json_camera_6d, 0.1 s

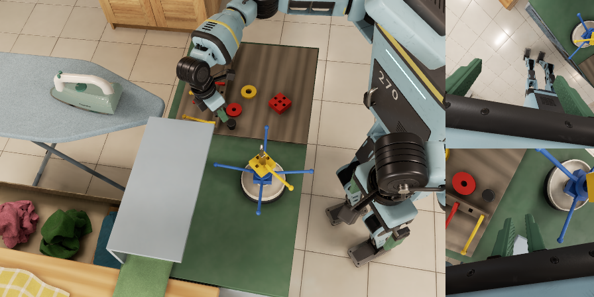R -2 -102 1371, 37 51 77, 49 59 -63, 18. L 277 124 827, 10 49 87, -37 -79 49, 110. Base. Camera 1323, -10 -49 -87
{"right": {"position": [-0.002, -0.102, 1.371], "rotation": [0.786, -0.617, 0.034, 0.495, 0.595, -0.633], "gripper": 0.018}, "left": {"position": [0.277, 0.124, 0.827], "rotation": [-0.926, 0.363, -0.104, -0.365, -0.791, 0.491], "gripper": 0.110}, "base": [0.000, 0.000, 0.000]}

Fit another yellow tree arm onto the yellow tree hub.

{"right": {"position": [-0.034, -0.119, 1.419], "rotation": [0.896, -0.436, -0.085, 0.252, 0.657, -0.710], "gripper": 0.018}, "left": {"position": [0.277, 0.124, 0.828], "rotation": [-0.926, 0.364, -0.102, -0.365, -0.791, 0.491], "gripper": 0.110}, "base": [0.000, 0.000, 0.000]}
